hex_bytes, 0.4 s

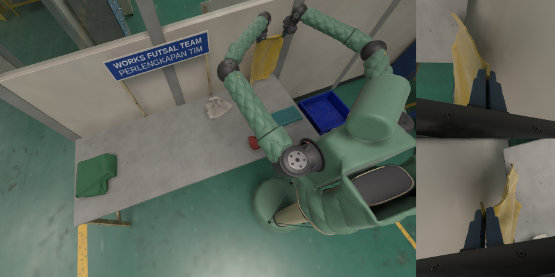R 489 896 1327, -17 93 32, 31 35 -88, 4. L 289 877 1258, 1 92 38, -30 -36 88, 3. Base. Camera 2160, -8 88 46, 100 9 0

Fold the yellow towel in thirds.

8387269018AC8037F7FFF8218F68B6771804816FFF800800800
